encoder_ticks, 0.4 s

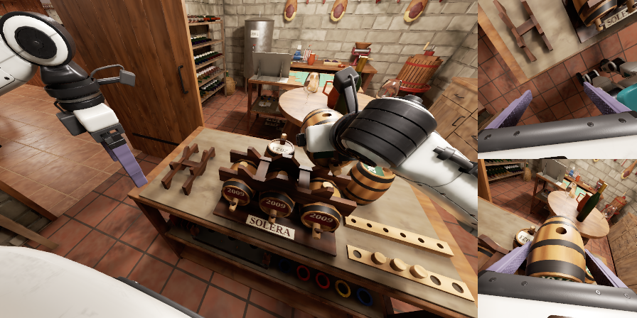R joints 72 21 -60 119 24 -106 49, 562 -68 315, 84 1 -55, 17 -95 26, 123. L joints 102 86 -77 122 105 -111 18, 320 390 269, 0 0 -100, -34 -94 0, 128. Torso joints 398. Base. Head 20 42. Camera 149 28 554, 70 25 -67, 34 -94 0
2863,2289,1360,3399,2323,844,2606,123,3208,3025,1177,3432,3240,787,2258,128,398,0,0,2048,2275,2526

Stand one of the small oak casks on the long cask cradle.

2782,2238,1336,3498,2196,750,2830,113,3206,3027,1175,3434,3237,791,2257,128,400,0,0,2048,2275,2526
